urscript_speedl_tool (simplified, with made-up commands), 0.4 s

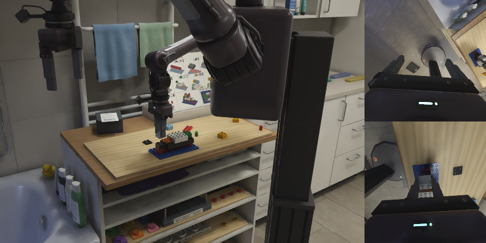R -80 510 1251, 0 100 0, -56 0 83, 30. L -278 194 805, 0 100 0, 21 0 98, 110. Base. Camera 618, 0 35 94, 100 -1 0

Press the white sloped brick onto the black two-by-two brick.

right: speedl(in_tool([0.000, 0.005, 0.047, 0.00, 0.00, -0.02]), a=5)
right: rq_move(255)
left: speedl(in_tool([0.000, 0.000, 0.000, 0.00, 0.00, 0.00]), a=5)
left: rq_move(0)
set_base([0.000, 0.000, 0.000])
